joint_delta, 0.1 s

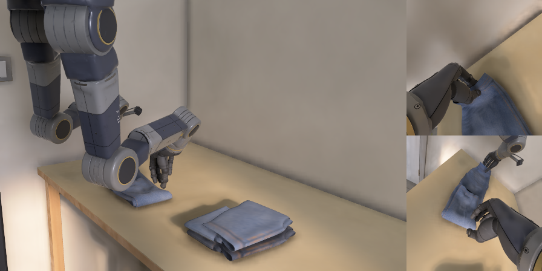R joints -41 21 10 73 31 -74 -63, 386 129 72, 0 5 -100, 0 100 5, 27, tips 15 26 125, 21 68 125, 4 68 125, -13 68 122, -27 70 109. L joints 59 21 -27 71 -25 -74 69, 373 570 44, 0 0 -100, 12 -99 0, 1, tips 16 -34 125, 22 -51 126, 5 -50 127, -13 -47 122, -27 -49 109. Torso joints 682. Base. Camera -146 -1035 533, 49 84 -24, 87 -50 1

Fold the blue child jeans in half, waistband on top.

R500501500498499500500499t500500500i500500500m500501500r500500500l500500500 L513515511481507514484499t503465482i497521490m500512492r500501500l500500500 B503487494
